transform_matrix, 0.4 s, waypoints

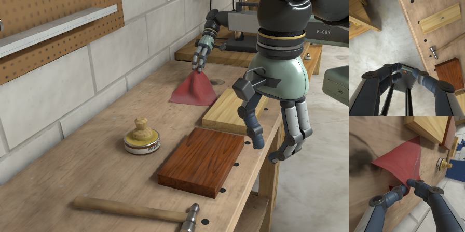R 430 -686 75, 55 49 -68, 38 57 73, 5, tips 0 -7 146, 12 8 147, -12 23 146. L 689 213 307, 2 -1 -100, 32 -95 2, 21, tips 0 20 145, 12 -18 146, -12 -18 146. Camera 969 612 615, -28 -84 -47, -94 34 -5
right matrix: -0.742 0.382 0.551 0.430 0.658 0.573 0.489 -0.686 -0.128 0.725 -0.676 0.075; gripper: 0.005; thumb: 0.000 -0.007 0.146; index: 0.012 0.008 0.147; middle: -0.012 0.023 0.146
left matrix: 0.947 0.321 0.017 0.689 0.321 -0.947 -0.013 0.213 0.012 0.017 -1.000 0.307; gripper: 0.021; thumb: 0.000 0.020 0.145; index: 0.012 -0.018 0.146; middle: -0.012 -0.018 0.146

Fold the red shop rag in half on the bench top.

right matrix: -0.765 0.445 0.466 0.427 0.629 0.672 0.390 -0.709 -0.139 0.591 -0.794 0.076; gripper: 0.001; index: 0.012 0.006 0.147; middle: -0.012 0.015 0.146
left matrix: 0.947 0.320 0.014 0.690 0.320 -0.947 -0.010 0.213 0.010 0.014 -1.000 0.307; thumb: 0.000 0.019 0.145; index: 0.012 -0.019 0.147
